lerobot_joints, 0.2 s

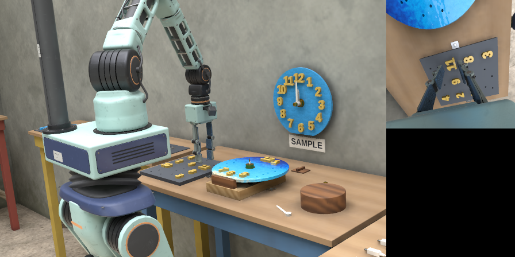R joints -35 48 -12 105 19 29 98, 459 209 61, -1 0 -100, -100 -4 1, 41. Torso joints 419. Base. Camera -623 -1126 535, 60 77 -21, 77 -63 -8
{"j1.pos": -35.4, "j2.pos": 47.7, "j3.pos": -12.1, "j4.pos": 105.4, "j5.pos": 18.9, "j6.pos": 29.3, "j7.pos": 98.2, "grip.pos": 30, "t1.pos": 419.3, "forward.pos": 0.0, "left.pos": 0.0, "turn_left.pos": 0.0}

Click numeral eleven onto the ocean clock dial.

{"j1.pos": -35.2, "j2.pos": 48.1, "j3.pos": -11.9, "j4.pos": 105.4, "j5.pos": 19.0, "j6.pos": 28.9, "j7.pos": 98.0, "grip.pos": 30, "t1.pos": 419.2, "forward.pos": -0.1, "left.pos": 0.0, "turn_left.pos": 0.0}
